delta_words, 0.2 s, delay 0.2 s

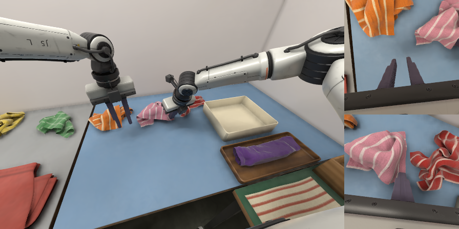R -4 422 458, -21 90 39, 88 -1 48, 0. L -184 340 337, 1 100 0, 88 -1 48, 29. Base. Head -15 42. Camera 439, 0 67 74, 100 0 0

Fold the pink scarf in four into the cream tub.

R right 6 down 13 near 8 tipnear 1 tipright 1 L away 1 tipaway 0 B500500500 E500500
